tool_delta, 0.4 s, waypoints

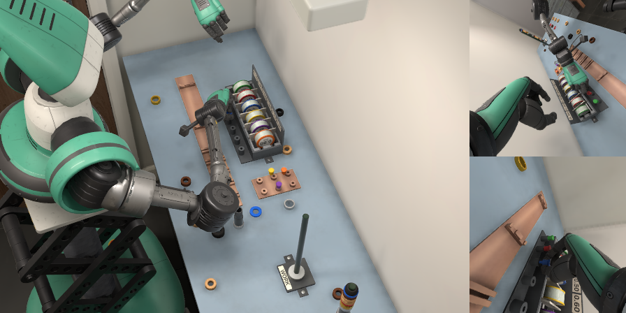R -21 1492 1270, 49 84 23, -32 -7 94, 2, tips 14 36 124, 16 57 125, 5 50 108, -10 43 56, -22 42 51. L -53 1254 1368, 39 91 12, -30 0 95, 16, tips 15 -25 124, 15 -68 126, 6 -44 74, -10 -40 66, -21 -39 60. Base. Camera 1540, 0 80 60, 100 0 0

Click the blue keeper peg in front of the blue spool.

R517493516502503499498t508526489i505475488m500499502r500500500l501499501 L499501501500500500500t500500500i500500500m500500500r500500500l500500500 B500500500
